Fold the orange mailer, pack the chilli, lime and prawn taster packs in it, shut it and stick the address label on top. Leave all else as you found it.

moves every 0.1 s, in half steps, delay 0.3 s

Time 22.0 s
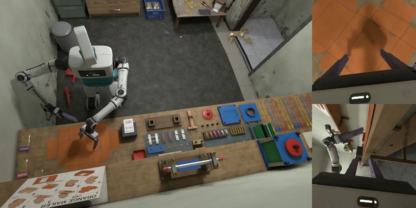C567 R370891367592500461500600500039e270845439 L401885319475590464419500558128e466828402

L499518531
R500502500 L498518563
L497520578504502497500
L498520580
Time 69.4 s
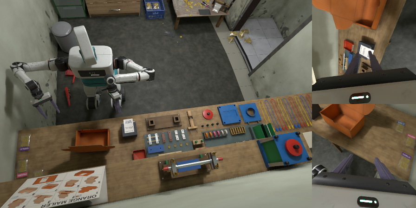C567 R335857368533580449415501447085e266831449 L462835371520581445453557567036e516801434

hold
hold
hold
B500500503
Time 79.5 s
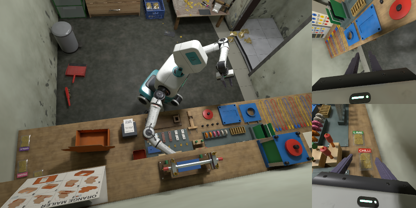C567 R630877277571570494495498400090e525831328 L689835438556581481418558505036e673801520

hold
hold
R501526498
R501552494
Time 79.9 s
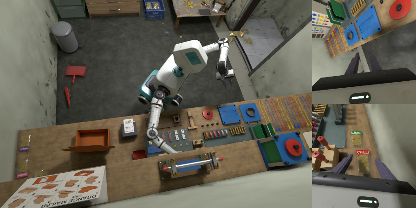C567 R631877276570571494494497400090e525831328 L689835438556581481418558505036e673801520

R500556496
R500542500
R500522500
R500508500
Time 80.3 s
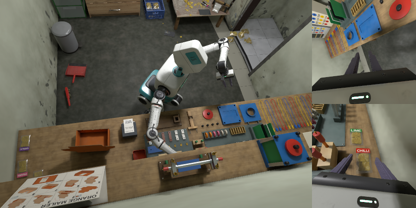C567 R631883276570571494494497400090e525833328 L689835438556581481418558505036e673801520

hold
R498500499500500500469
hold
hold
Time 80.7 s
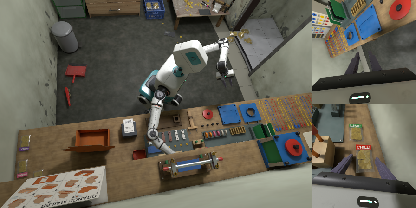C567 R631889276570571494494497400090e526834328 L689835438556581481418558505036e673801520

hold
hold
hold
R500492500
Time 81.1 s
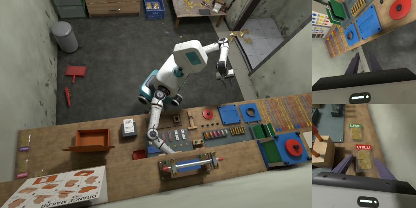C567 R631889276570571494494497400076e526834328 L689835438556581481418558505036e673801520

R502456501
R502424501
R499442502
hold
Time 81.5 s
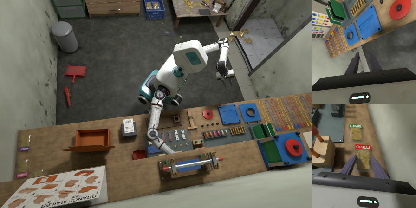C567 R631885276570571494494497400059e525833328 L689835438556581481418558505036e673801520

hold
hold
hold
hold
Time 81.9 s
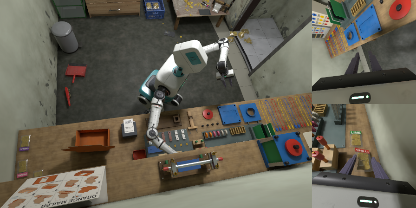C567 R631877276570571494494497400059e525832328 L689835438556581481418558505036e673801520

hold
hold
R500522500
R500544500
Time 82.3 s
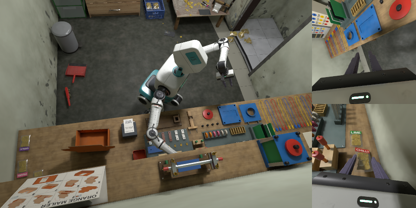C567 R631877276570571494494497400059e525832328 L689835438556581481418558505036e673801520

R501552498
R500546500500500500517
R500528500
hold
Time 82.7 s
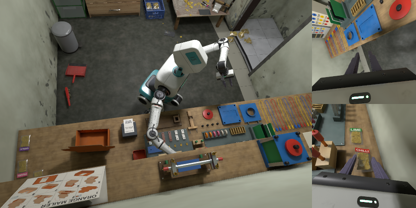C567 R631885276570571494494497400059e526834328 L689835438556581481418558505036e673801520

hold
hold
hold
R502500501
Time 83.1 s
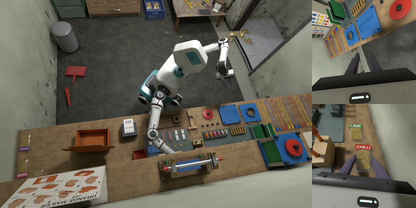C567 R631889276570571494494497400075e526835328 L689835438556581481418558505036e673801520

R510504503503492504500
R519508503503486506500
R514506503502490505500
R506504501501496503483
R502504501
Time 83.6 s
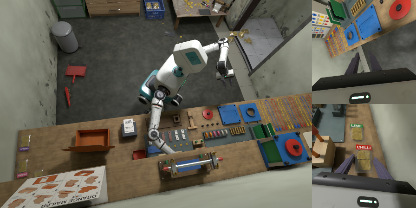C567 R632889276569572497498498400076e528835327 L689835438556581481418558505036e673801520

hold
hold
R502500496498502499497
R501480498
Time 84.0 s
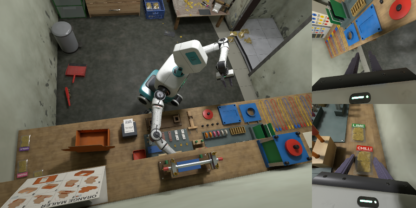C567 R633889277568573501502499400064e532835327 L689835439556581481418558505036e673801520

R501458498
R498446499
R500450500
R500470500
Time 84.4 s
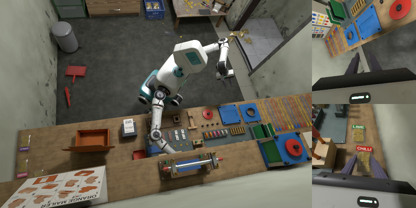C567 R634886276568573500501499400056e532834327 L689835438556581481418557505036e673801520

R500490500500500500503
R500500500
hold
hold
